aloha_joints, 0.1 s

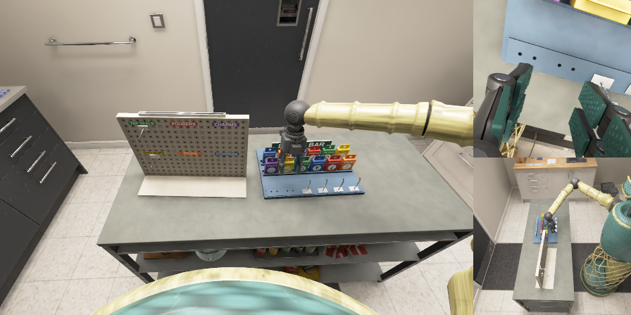R joints 96 44 69 104 100 80 -128, 686 -187 153, -20 -2 -98, 9 -100 0, 50. Torso joints 763. Base. Camera 130 2 792, 69 2 -73, 3 -100 0
[1.677, 0.767, 1.207, 1.819, 1.739, 1.397, -2.230, 0.45, 0.763, 0.000, 0.000, 0.000]

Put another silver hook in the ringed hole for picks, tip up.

[1.650, 0.797, 1.188, 1.737, 1.809, 1.468, -2.351, 0.45, 0.764, 0.000, 0.000, 0.000]
